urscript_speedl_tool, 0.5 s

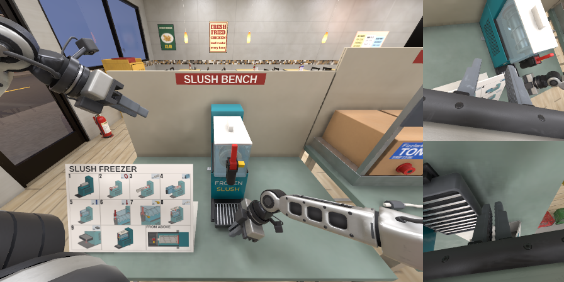R 75 544 249, -51 86 0, -1 -1 -100, 6. L -196 138 356, 47 70 54, 85 -19 -49, 37. Base. Head 30 33. Camera 580, 0 54 84, 100 0 0

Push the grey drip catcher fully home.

speedl(in_tool([0.001, -0.065, 0.005, 0.00, 0.00, 0.00]), a=5) # right
rq_move(236) # right
speedl(in_tool([0.000, 0.000, 0.000, 0.00, 0.00, 0.00]), a=5) # left
rq_move(168) # left
set_base([0.000, 0.000, 0.000])
set_head([0.00, 0.00])
